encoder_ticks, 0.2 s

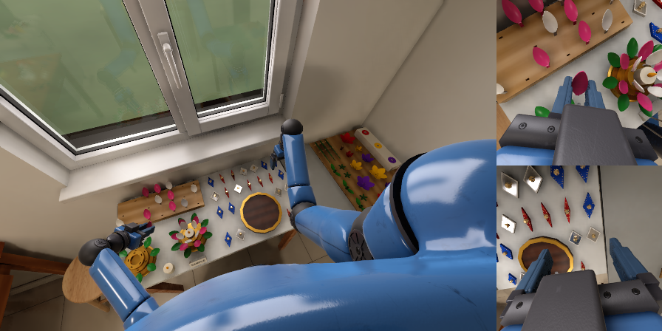R joints 16 18 90 0 -108 -16, 523 -341 964, 0 0 -100, 0 -100 0, 94. L joints 30 -8 103 33 -83 -72, 446 290 902, 45 -37 -82, -66 -75 -2, 24. Torso joints 791. Base. Camera 97 -24 1705, 52 -18 -83, -33 -94 0
2228,2254,3076,2048,814,1868,94,2394,1962,3219,2425,1103,1226,24,791,0,0,2048

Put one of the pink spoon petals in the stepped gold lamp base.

2227,2254,3075,2048,815,1869,94,2492,1975,3198,2431,994,1052,23,791,0,0,2048
